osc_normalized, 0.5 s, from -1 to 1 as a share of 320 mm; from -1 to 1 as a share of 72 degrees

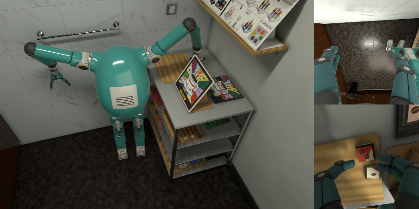R 111 -601 909, -2 -1 -100, -100 5 2, 48, tips 0 -33 130, 12 32 131, -12 32 130. L 223 520 811, 0 0 -100, 0 -100 0, 126, tips 0 75 145, 12 -74 147, -12 -74 147. Base. Camera -1354 -6 2109, 68 -13 -72, -18 -98 1

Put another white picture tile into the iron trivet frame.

[-0.038, 0.172, -0.045, -0.002, -0.018, -0.040, 0.23, 0.000, 0.000, 0.000, 0.000, 0.000, 0.000, 0.000, 0.000, 0.000, 0.000, 0.000, 0.000, 0.000, 0.000, 0.000, -1.00, 0.000, 0.000, 0.000, 0.000, 0.000, 0.000, 0.000, 0.000, 0.000, 0.000, 0.000, 0.000]
